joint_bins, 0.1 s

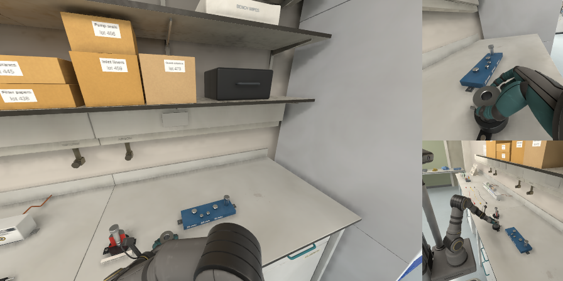R joints -29 15 26 120 111 -80 22, 422 171 62, 81 0 -59, 0 -100 -1, 29, tips 14 11 104, 14 68 106, 5 38 52. Torso joints 489. Base. Camera 28 130 600, 88 -30 -36, -32 -95 0

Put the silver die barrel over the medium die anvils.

128 129 128 128 127 129 129 45 125 114 135 126 142 136 128 128 128 128 128 128 128
